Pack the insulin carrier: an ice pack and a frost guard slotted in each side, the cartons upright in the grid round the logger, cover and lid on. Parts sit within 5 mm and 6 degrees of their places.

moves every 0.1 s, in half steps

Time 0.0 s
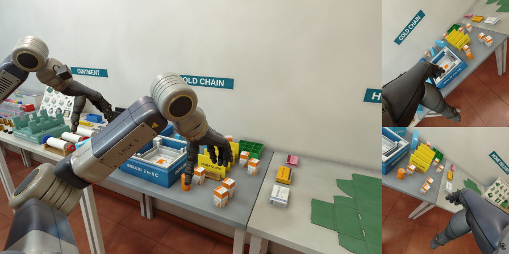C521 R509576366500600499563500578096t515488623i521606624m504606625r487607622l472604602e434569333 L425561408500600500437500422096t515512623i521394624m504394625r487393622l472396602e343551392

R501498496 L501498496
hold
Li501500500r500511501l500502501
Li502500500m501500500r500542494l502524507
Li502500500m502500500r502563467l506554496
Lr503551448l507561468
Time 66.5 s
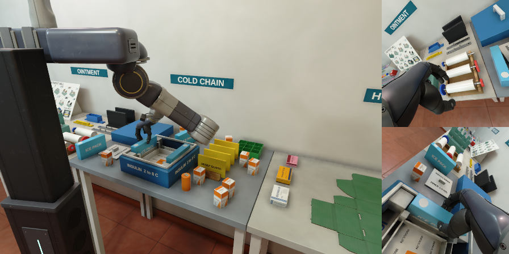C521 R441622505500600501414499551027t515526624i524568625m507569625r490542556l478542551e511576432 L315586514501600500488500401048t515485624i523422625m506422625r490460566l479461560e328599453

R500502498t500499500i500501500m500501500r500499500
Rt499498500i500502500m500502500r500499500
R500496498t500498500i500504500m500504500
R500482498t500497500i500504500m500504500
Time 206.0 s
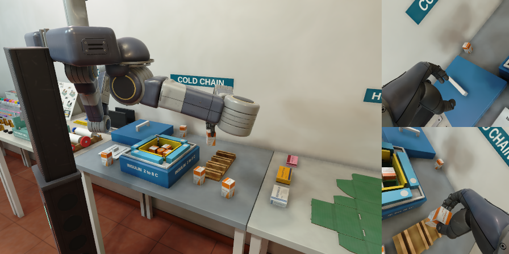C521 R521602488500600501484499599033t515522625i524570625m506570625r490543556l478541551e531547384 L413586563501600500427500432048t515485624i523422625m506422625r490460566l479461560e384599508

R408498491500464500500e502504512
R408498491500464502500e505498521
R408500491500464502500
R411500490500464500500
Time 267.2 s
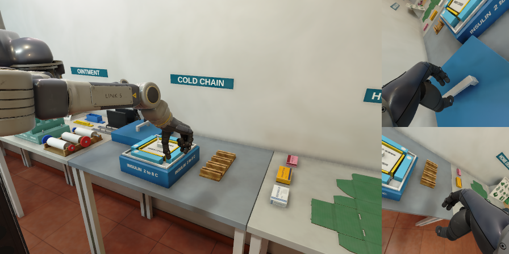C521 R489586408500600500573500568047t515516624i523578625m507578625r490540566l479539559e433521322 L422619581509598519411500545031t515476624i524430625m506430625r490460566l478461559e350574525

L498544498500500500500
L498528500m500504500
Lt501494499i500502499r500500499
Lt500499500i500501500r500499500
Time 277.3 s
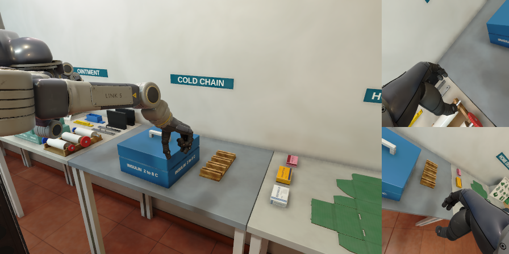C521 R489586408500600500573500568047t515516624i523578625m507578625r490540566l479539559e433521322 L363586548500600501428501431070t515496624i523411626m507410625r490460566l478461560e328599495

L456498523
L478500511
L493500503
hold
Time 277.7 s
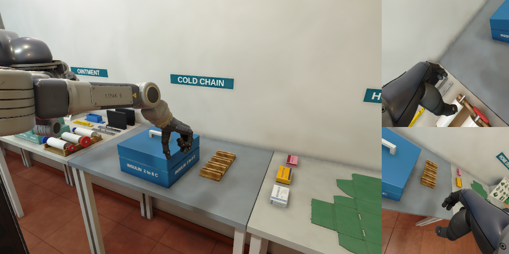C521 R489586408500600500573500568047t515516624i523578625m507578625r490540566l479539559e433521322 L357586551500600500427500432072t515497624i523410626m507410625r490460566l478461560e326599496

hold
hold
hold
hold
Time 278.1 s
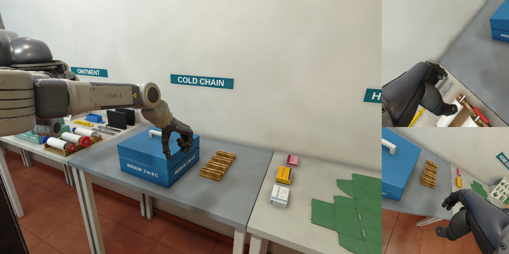C521 R489586408500600500573500568047t515516624i523578625m507578625r490540566l479539559e433521322 L357586551500600500427500432072t515497624i523410626m507410625r490460566l478461560e326599497

hold
hold
hold
hold
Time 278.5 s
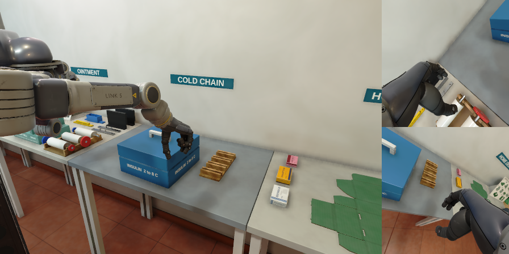C521 R489586408500600500573500568047t515516624i523578625m507578625r490540566l479539559e433521322 L357586551500600500427500432072t515497624i523410626m507410625r490460566l478461560e326599496

done
